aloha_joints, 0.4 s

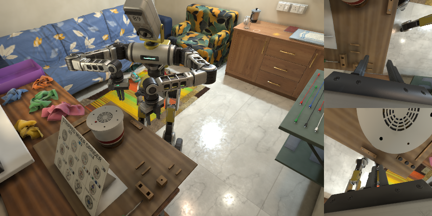R joints 96 40 -84 123 -81 95 -110, 340 -115 239, 1 1 -100, 24 -97 0, 7. L joints 101 30 -94 88 -80 92 113, 480 121 244, 0 0 -100, -82 58 0, 51. Torso joints 396. Base. Camera 1123 347 927, -72 -20 -67, -24 97 -3
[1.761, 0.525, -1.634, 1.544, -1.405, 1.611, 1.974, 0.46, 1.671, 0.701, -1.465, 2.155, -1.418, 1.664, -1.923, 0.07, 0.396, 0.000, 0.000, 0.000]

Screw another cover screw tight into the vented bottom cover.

[1.761, 0.526, -1.634, 1.545, -1.405, 1.611, 1.975, 0.46, 1.644, 0.860, -1.431, 1.996, -1.447, 1.724, -2.582, 0.00, 0.396, 0.000, 0.000, 0.000]
